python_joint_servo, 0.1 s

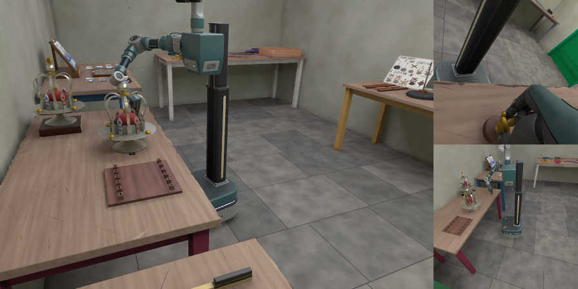R joints 86 64 -121 104 122 -61 -107, 357 -222 764, 0 1 -100, -61 79 1, 2, tips 15 33 124, 16 57 125, 6 44 71, -9 40 63, -21 39 57. Torso joints 656. Base. Camera 950 1458 1308, -53 -74 -40, -82 57 3
arm.servo_j([1.506, 1.117, -2.108, 1.811, 2.133, -1.072, -1.872])
arm.gripper.move(0.002)
arm.move_thumb(0.015, 0.033, 0.124)
arm.move_index(0.016, 0.057, 0.125)
arm.move_middle(0.006, 0.044, 0.071)
arm.move_ring(-0.009, 0.040, 0.063)
arm.move_little(-0.021, 0.039, 0.057)
torso.move(0.656)
base.move(0.000, 0.000, 0.000)

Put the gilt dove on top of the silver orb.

arm.servo_j([1.524, 1.132, -2.101, 1.829, 2.130, -1.089, -1.856])
arm.gripper.move(0.000)
arm.move_thumb(0.015, 0.038, 0.123)
arm.move_index(0.017, 0.050, 0.123)
arm.move_middle(0.006, 0.044, 0.069)
arm.move_ring(-0.010, 0.040, 0.061)
arm.move_little(-0.020, 0.039, 0.055)
